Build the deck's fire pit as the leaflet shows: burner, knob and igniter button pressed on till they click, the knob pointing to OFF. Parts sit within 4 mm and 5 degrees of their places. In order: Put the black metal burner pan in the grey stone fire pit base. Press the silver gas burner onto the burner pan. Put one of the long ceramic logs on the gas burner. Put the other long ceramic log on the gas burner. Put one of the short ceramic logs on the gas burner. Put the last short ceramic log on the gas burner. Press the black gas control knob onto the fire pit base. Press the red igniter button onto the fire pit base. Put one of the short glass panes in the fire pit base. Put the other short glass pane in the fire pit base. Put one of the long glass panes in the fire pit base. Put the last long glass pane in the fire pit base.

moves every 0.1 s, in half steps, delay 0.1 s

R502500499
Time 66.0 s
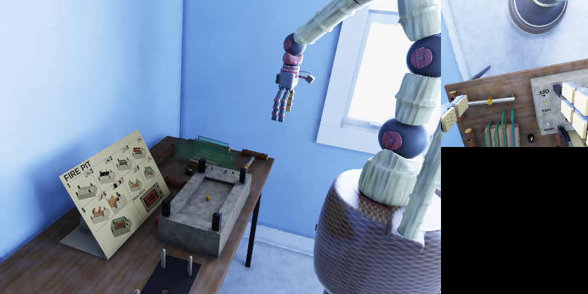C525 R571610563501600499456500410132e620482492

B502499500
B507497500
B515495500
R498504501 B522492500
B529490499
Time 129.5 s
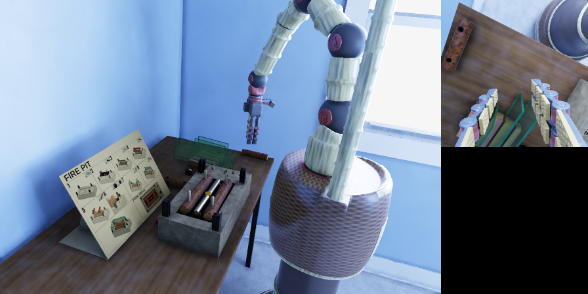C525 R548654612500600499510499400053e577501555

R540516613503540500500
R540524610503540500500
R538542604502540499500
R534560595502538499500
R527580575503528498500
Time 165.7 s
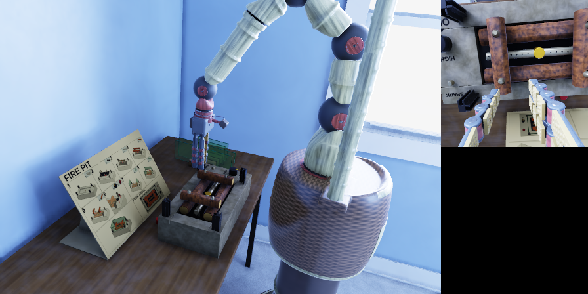C525 R489646522501600500466501406045e552496510

R417518430500504503500
R419530433
R425546437498504501500
R429560443
R444580452498504501500
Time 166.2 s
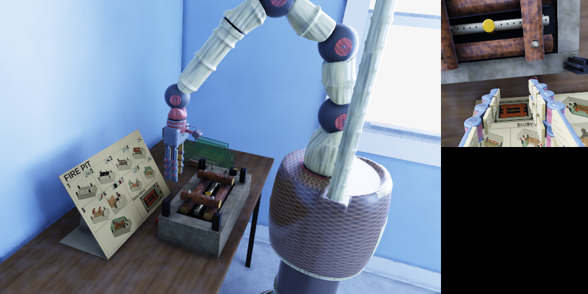C525 R467655503501600501462501407045e535507503

R454592462
R471600475498502504500
R481596484498502504500
R494580492
R498558497
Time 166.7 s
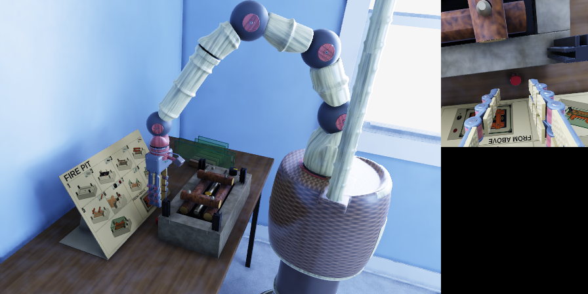C525 R459677497501600500461500408045e521523499

R502532499
hold
hold
hold
R507516502
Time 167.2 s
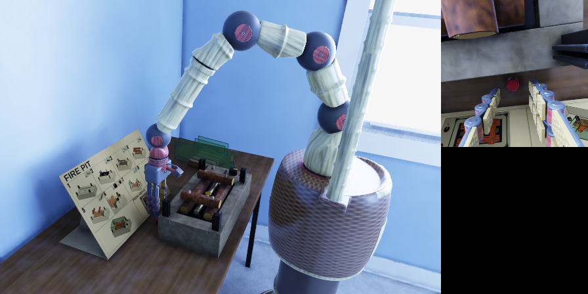C525 R459681497500600500461500408045e519526499

R508532504500500500490
R508540504
R504536502
R506532501
R503524500
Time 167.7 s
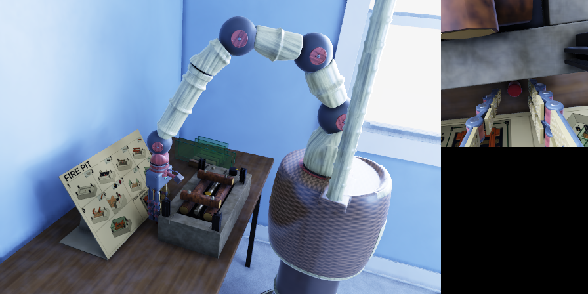C525 R460689497501600500461500408036e516531499

R501512502
hold
R503500500
R503500500501500502465
hold
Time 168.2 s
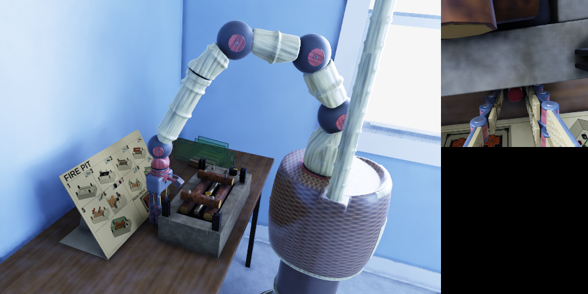C525 R460691497500600500461500408035e516533499

hold
hold
hold
hold
hold
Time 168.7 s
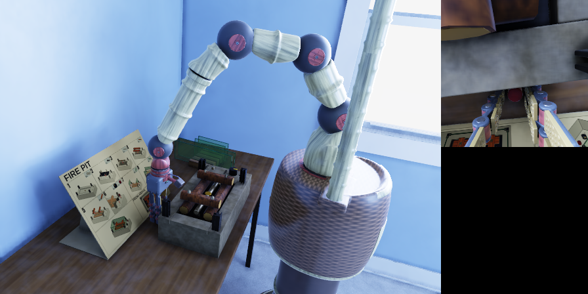C525 R460691497500600500461500408024e516532499

hold
hold
hold
hold
hold
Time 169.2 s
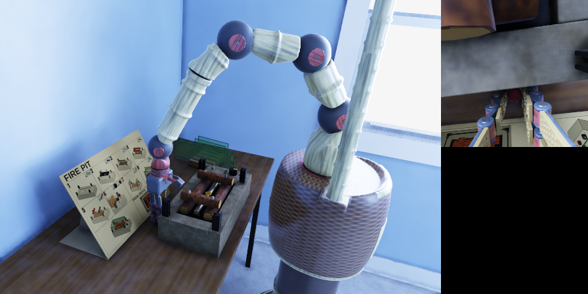C525 R460691497500600500461500408022e516532499

R503478500
R503454500
R502430499
R506422501
R505408506499498498500
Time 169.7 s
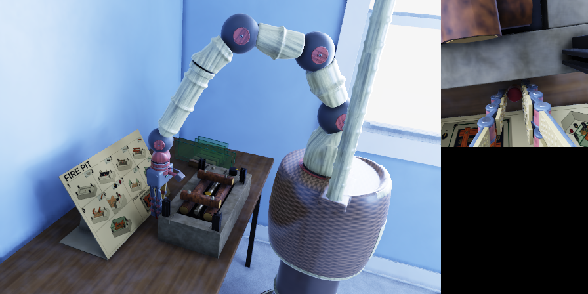C525 R460681497499600500461500408022e521523499

R510402513499494498500
R519400526500488500500
R533404540502484499500
R546414558500480497500
R554430572500478497500
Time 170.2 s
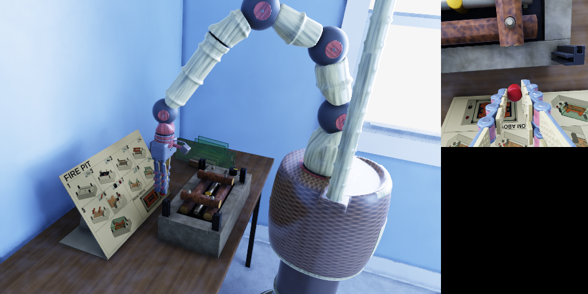C525 R464656503499600500469500405022e536506504

R562448581500478500500
R565462586502478499500
R570474590502478499500
R570482592502478499500
R570486592502478499500
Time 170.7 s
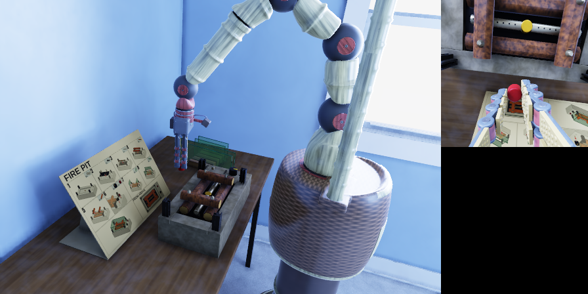C525 R480645524499600499488499401022e551496513

R570488592503478498500
R571492594503478498500
R571498594502478499500
R569516591502478499500
R564536585502478499500
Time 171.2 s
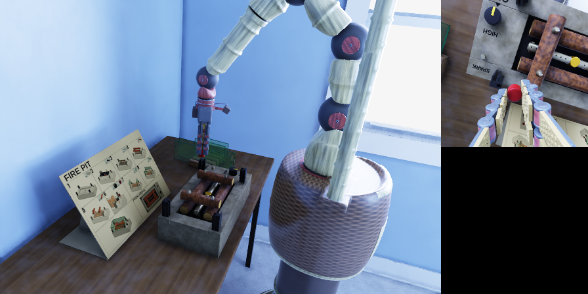C525 R497642548499600499508499400022e561493522

R552566569503482498500
R536582548502486499500
R519578526503492500500
R508560511503496500500
R504532502
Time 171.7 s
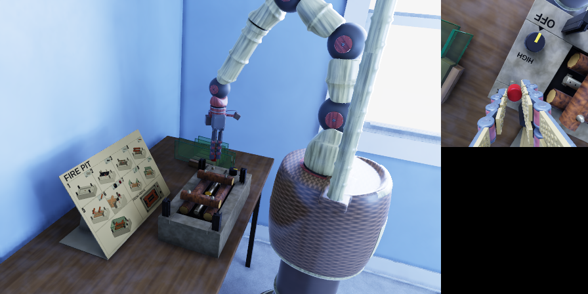C525 R506658561500600499520499402022e554501532

hold
hold
hold
R500508503
R498516504
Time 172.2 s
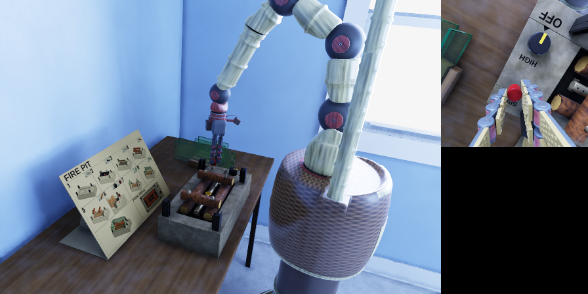C525 R506660561500600500521500402022e553502532

R500518503
R503516500
R504514499
R504514499
R503510500
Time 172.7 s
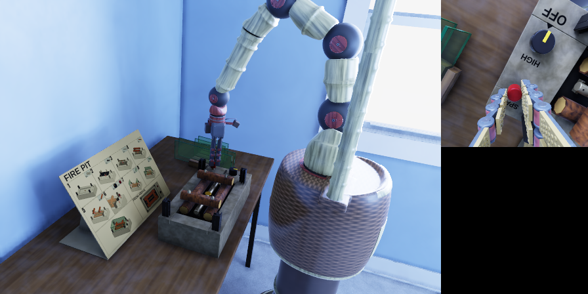C525 R506664561500600500521500402022e551505534

R501506502
hold
hold
R503504500
R503510500
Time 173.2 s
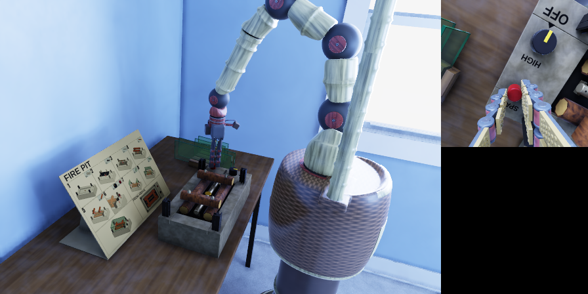C525 R506665561500600500521500402022e551505534

R503518500
R503522500
R503530500
R503538500
R503540500
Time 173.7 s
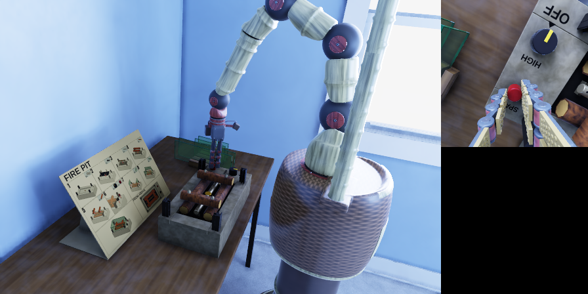C525 R506666561500600500520500402022e549506535

hold
hold
hold
R504518502500500500500
R504502502
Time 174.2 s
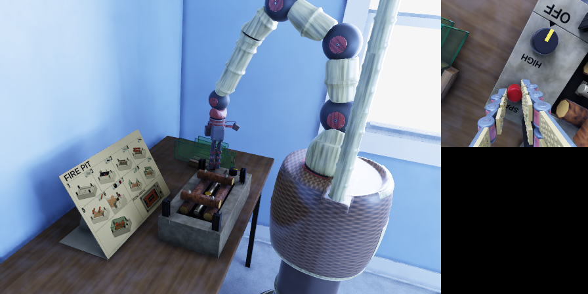C525 R506667561500600500520500402021e549507535

R504498502
hold
hold
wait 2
R504498502500500500512
hold
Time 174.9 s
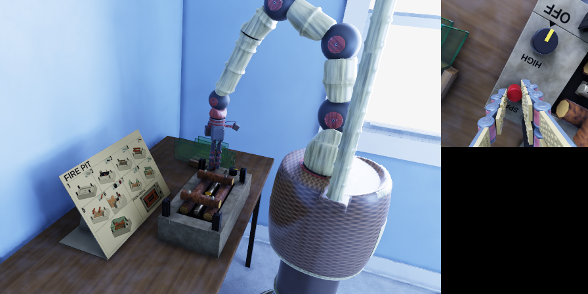C525 R506667561500600500520500402021e550506535

hold
hold
hold
hold
hold
hold
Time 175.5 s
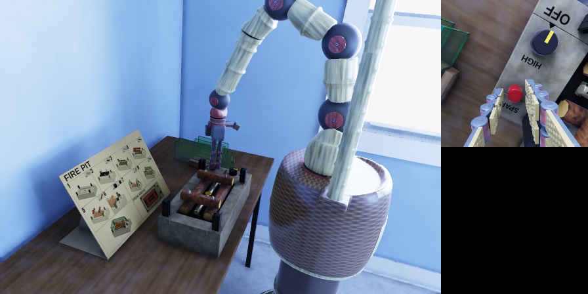C525 R506666561500600500520500402034e550506535

hold
hold
R503478500
R503454508500502500500
R503444540500512500500
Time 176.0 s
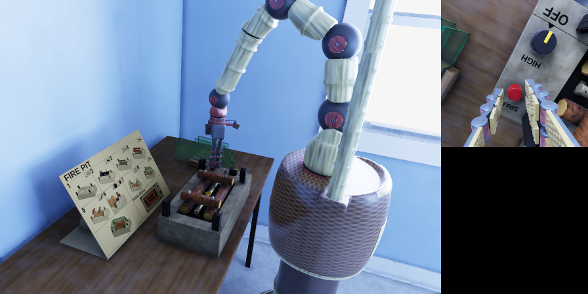C525 R506662562500600500520500402034e553503533

R505454576500522500497
R505474606500532500500
R505492619500536500500
R506500621500538500500
R505500619503538500492
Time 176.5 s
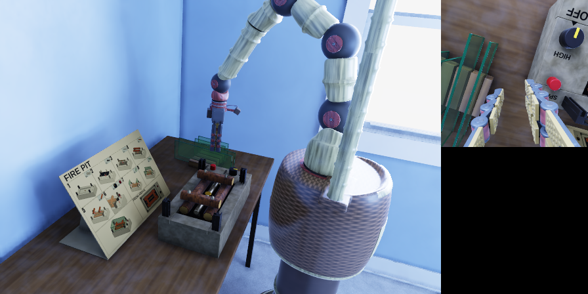C525 R506655587500600498493498400031e556504545

R505500616503538500500
R507502615503538500500
R504510612503536500500
R504522602502532499500
R502536569502520499500
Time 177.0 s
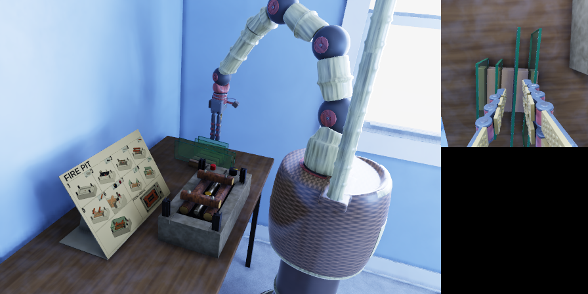C525 R507657616500600499462499407026e555513560

R501542534503510500500
R500528507
hold
hold
hold
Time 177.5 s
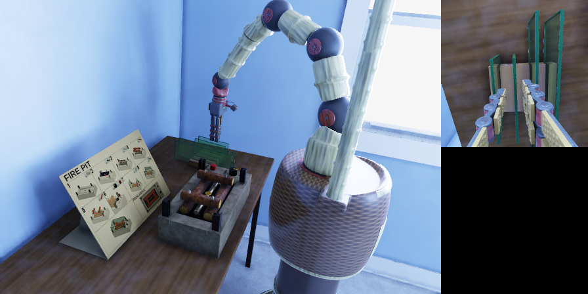C525 R507662621500600500458500409026e554517564

hold
hold
R499502496
R498502494
hold
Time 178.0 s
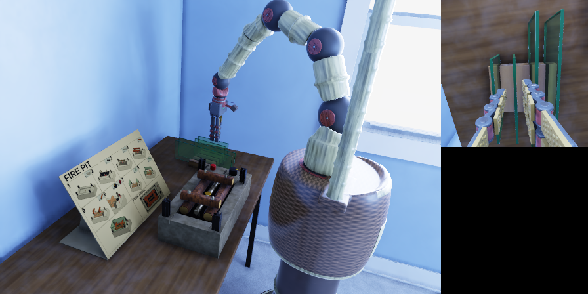C525 R507663621500600500458500409026e553517564

R500500497
hold
hold
R482508506500500500497
R468520514500500500492
R471538512
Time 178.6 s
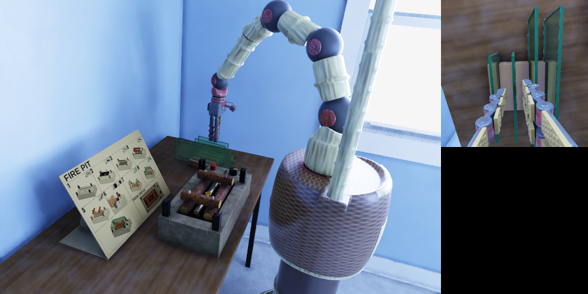C525 R504664622500600500458500409026e551520566

R488548504
R500544497
R503530498
R502516496
hold
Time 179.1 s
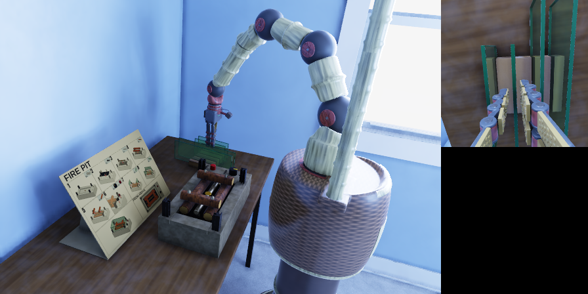C525 R502673623500600500458500409018e548526569

hold
R500502497502500499482
hold
R500500497500500500500
hold
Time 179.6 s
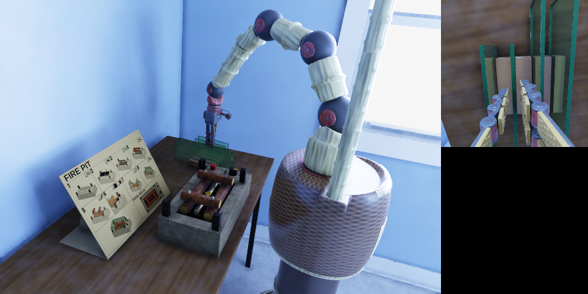C525 R502674623500600500458500409017e548526569

hold
hold
hold
hold
hold
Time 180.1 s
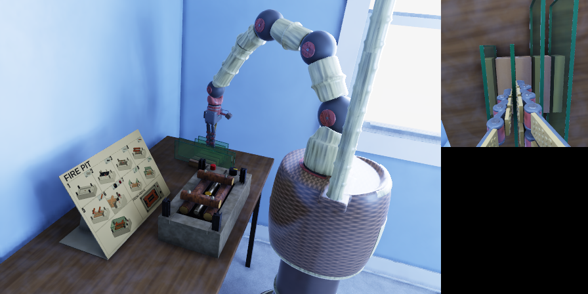C525 R502674623500600500458500409004e548526569

hold
hold
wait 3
R503500498
hold
hold
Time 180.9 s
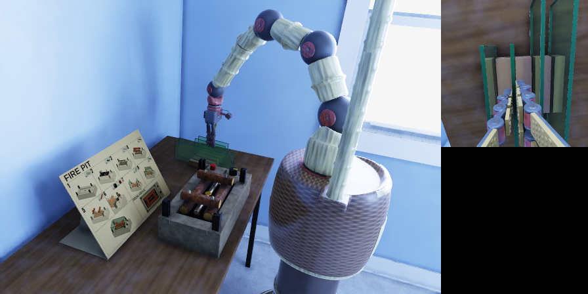C525 R502674623500600500458500409004e548526569

hold
R500478497
R500452497
R499424496
R503408488
R506400475500498500500
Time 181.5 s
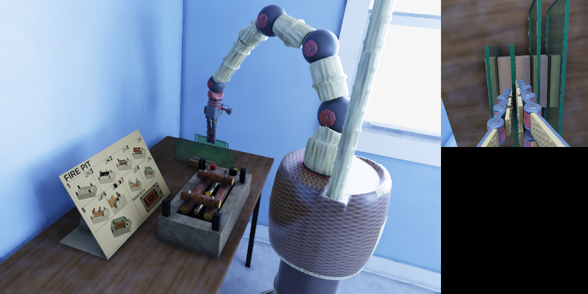C525 R502663622500600500458500409004e552517564

R508398461500496500500
R511410442
R514420426499496498500
R518436411499496498500
R519446403499494498500
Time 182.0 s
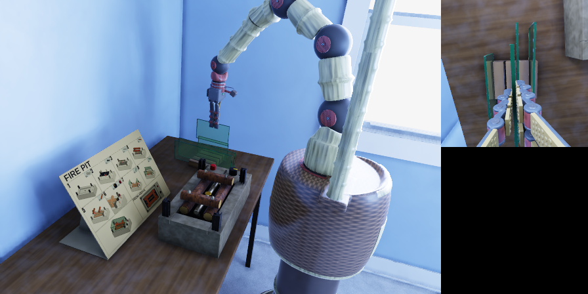C525 R505640609500600501461501408004e561500548

R520460394
R521468392497496500500
R522478390497496500500
R522480390498494501500
R522482390
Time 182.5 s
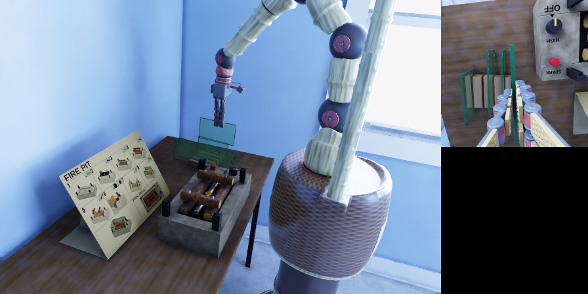C525 R510631583500600501464501407004e571490530

R522482390497496500500
R522482390497496500500
R522486393497494500500
R521500399
R520516410
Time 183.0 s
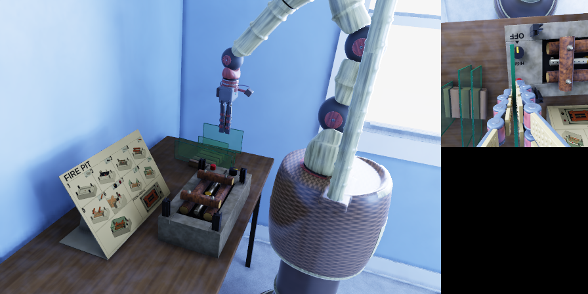C525 R516626556500600501469501405004e582484515

R513532440497498500500
R505538474
R502530496
hold
hold
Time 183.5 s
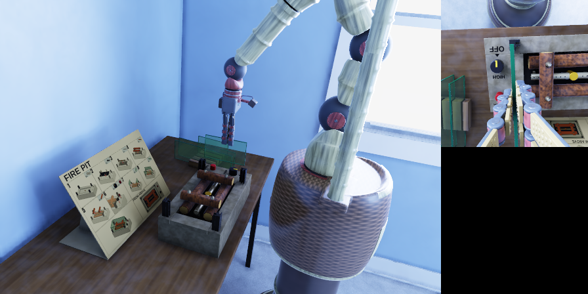C525 R517633545501600500469500405004e580485514

hold
hold
hold
R502502503
R504502505
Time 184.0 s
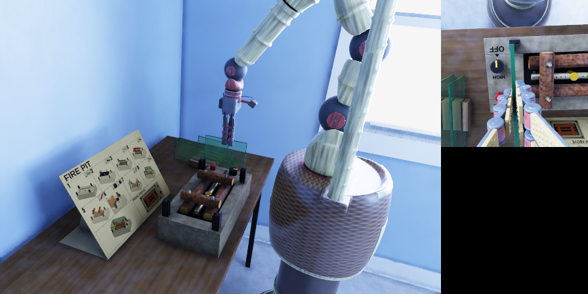C525 R518633545500600500470500405004e580485514

hold
hold
hold
R502504499503502508500
R502506499507502512500
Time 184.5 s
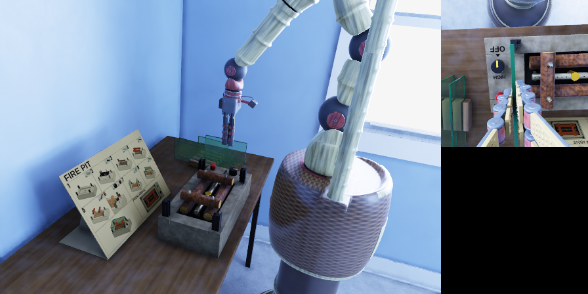C525 R518633545498600501469500405004e581485514

R504508499506500511500
R504510499
R503512500
R501512502
R506508501
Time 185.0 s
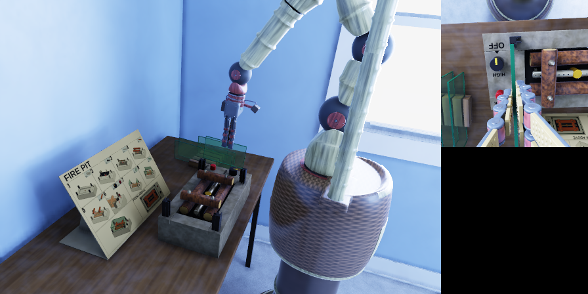C525 R518636545494600503469501405004e581486514

R509504498
R507504500498500497500
R501506502497500492500
R495512504497500490500
R497514502498500491500
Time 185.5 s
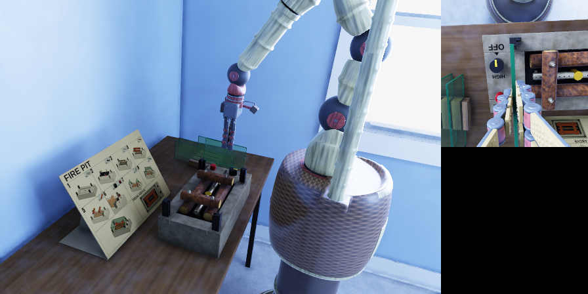C525 R518637545499600501469501405004e578487515

R498510501499500496500
hold
hold
hold
R501518502
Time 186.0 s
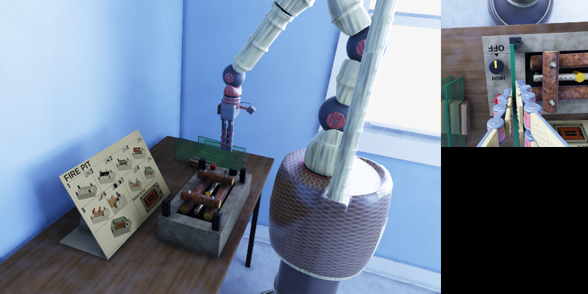C525 R517638545501600501469501405004e576487516

R501534502
R501546502
R501542502
R503536500
R503526500
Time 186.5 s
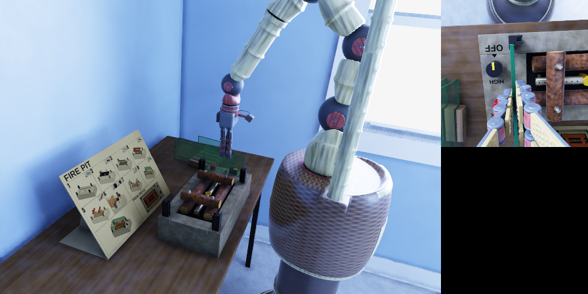C525 R517648545501600501469501405004e569492520

R503518500
R504514502
hold
hold
hold
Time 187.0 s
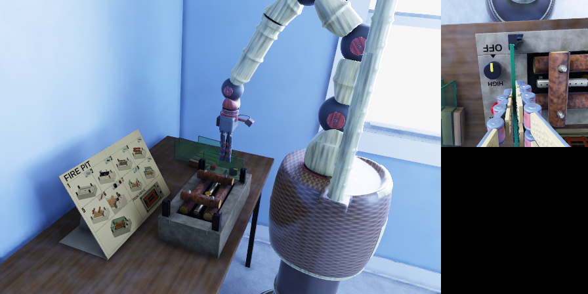C525 R517651546500600500469501405004e567493521

hold
R503504500500500500512
hold
hold
hold
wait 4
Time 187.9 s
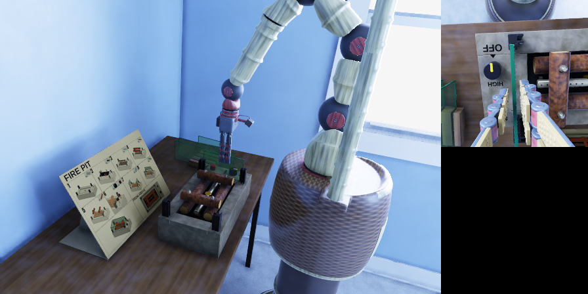C525 R517651546501600501469501405018e567493521

hold
hold
R503478500
R501454504
R500434523
R501434547500502500500
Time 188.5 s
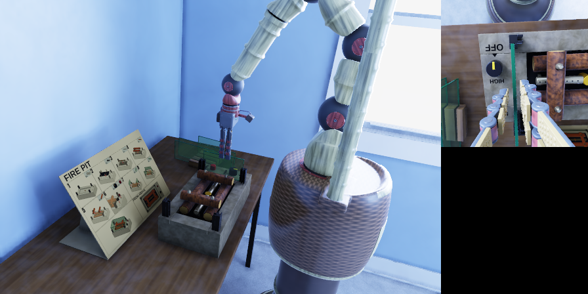C525 R517643547500600501469501405018e572489518

R497460582
R494492608499504498503
R493514620499506498500
R493514620500506500505
R497514618
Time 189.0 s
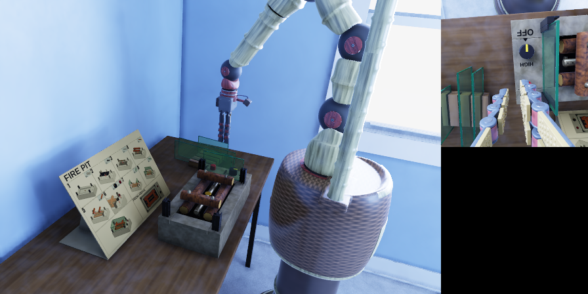C525 R515639573501600499465499406018e569492530

R498512617503504500506
R497514618503506500500
R494514618503506500500
R494518618503504500500
R494520618503504500500
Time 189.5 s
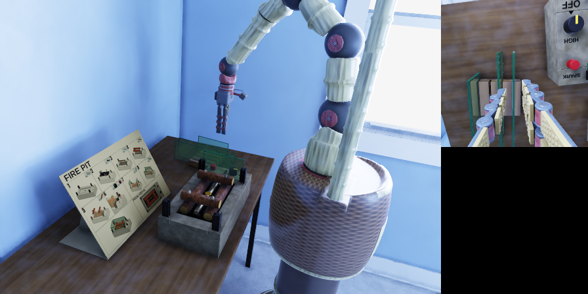C525 R513642602500600499462499408024e564500547

R496528614503504500500
R495542606503506500503
R496566588503504500503
R495582566503504500503
R498578537503502500503
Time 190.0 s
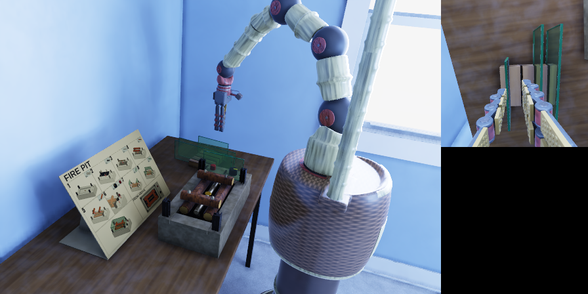C525 R511657629500600499458499409027e557514565

R498558514
R502532499
hold
R500502497
hold
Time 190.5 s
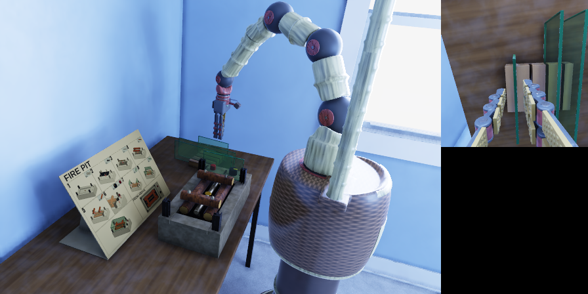C525 R511662629500600500458500409027e556519569

hold
hold
hold
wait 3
R501500494
hold
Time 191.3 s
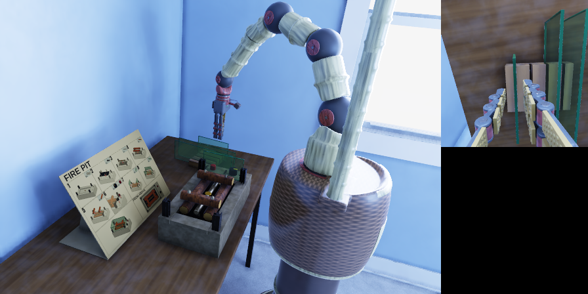C525 R511663629500600500458500409027e556519569

hold
hold
R482508506
R467518513500500500490
R470536510
